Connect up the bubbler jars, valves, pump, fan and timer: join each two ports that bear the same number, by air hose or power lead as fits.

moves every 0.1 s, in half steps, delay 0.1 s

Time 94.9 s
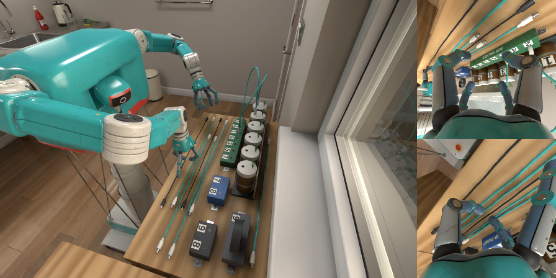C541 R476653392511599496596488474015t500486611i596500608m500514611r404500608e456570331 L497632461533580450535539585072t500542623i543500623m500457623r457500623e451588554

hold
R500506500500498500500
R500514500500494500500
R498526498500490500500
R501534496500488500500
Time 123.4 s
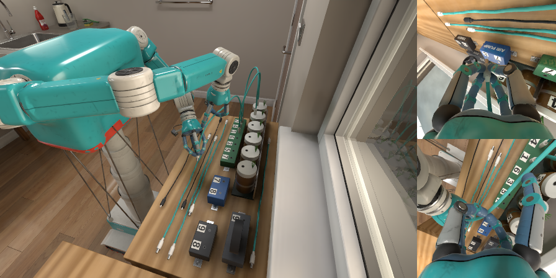C541 R505608409488598515579519442000t500493612i576500622m500507612r425500622e459553351 L488636385525564427481577561007t500512623i511500623m500491622r490500622e464628489

Lm500528479r528500479
hold
hold
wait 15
Lr527500480
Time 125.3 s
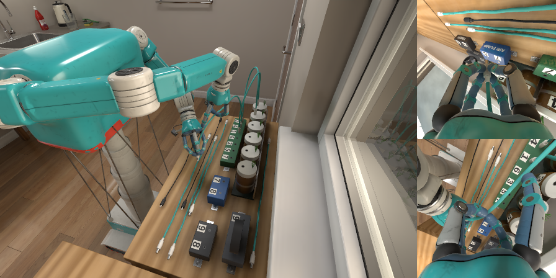C541 R505608409488598515579519442000t500494612i576500622m500507612r425500622e459553351 L488636385525564427481577561007t500512623i510500623m500491622r490500622e464628489

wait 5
Lm501527480
Rt500505495i503500499m500491492r497500498
Rt500497497i511500494m500501496r489500494
Rt500489499i512500493m500510499r481500488
Rt500487500i516500489m500513500r485500490
Rr489500492
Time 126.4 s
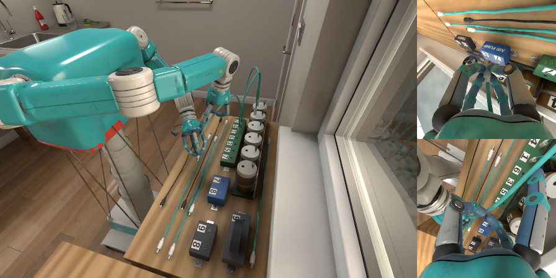C541 R505608409488598515579519442016t500484611i588500615m500514610r409500613e459553351 L488636385525564427481577561007t500512623i510500623m500491622r490500622e464628489

Ri508500493m500506501
Rt500499500
Ri502500498
R498496500 L500496502
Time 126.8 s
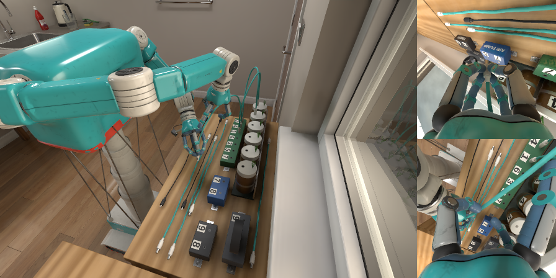C541 R505608409488598515579519442026t500480611i596500609m500520611r404500609e459553351 L488636385525564427481577561007t500512623i510500623m500491622r490500622e464628489

R498492500 L501494504502498498500i471501476m501527480r527501480
R497478495 L509490514506498499500
R494462488 L519484527512498501500
R492444480 L532476542520496500500
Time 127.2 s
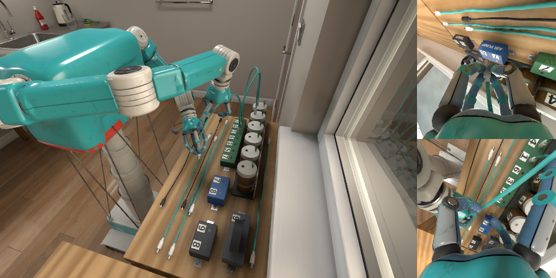C541 R504604408488598515579519442026t500480611i596500608m500520611r404500609e459551350 L490634388526568431480574565007t500512623i510500622m500491622r490500622e466626490

R490432471500498498500e494456470 L541470554527492500500
R483432459497496495500 L549464564533492499500
R473442445494492492500 L554462572537492500500
R464462430492488488500 L558460570537490500500
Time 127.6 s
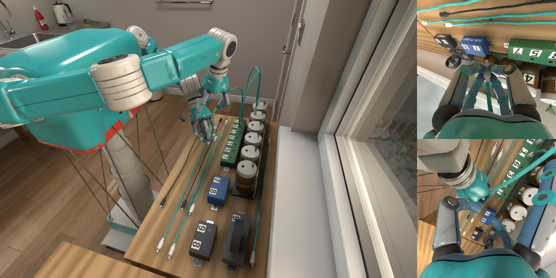C541 R501591399491599512582514444026t500480611i596500608m500520611r404500609e456542340 L501628402529581450476557578007t500512623i510500622m500491622r490500622e477617492

R459482419489486483500 L561462567537490500500i471501477m501527481r527501481
R452500411488482481500 L564468553535492500500
R449508409486480480500e454480404 L570474534531492501500
R447512406486480480500e447478408 L577484511527492500500
